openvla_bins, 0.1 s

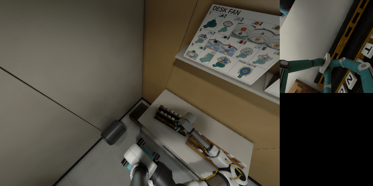R 383 361 962, 1 56 83, 62 -65 44, 3, tips 0 -10 197, 4 5 197, -4 5 197. Base. Camera 1127, -1 -56 -83

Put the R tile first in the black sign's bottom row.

112 115 137 128 127 127 60 128 128 128 128 128 128 128 128 128 128 128 128
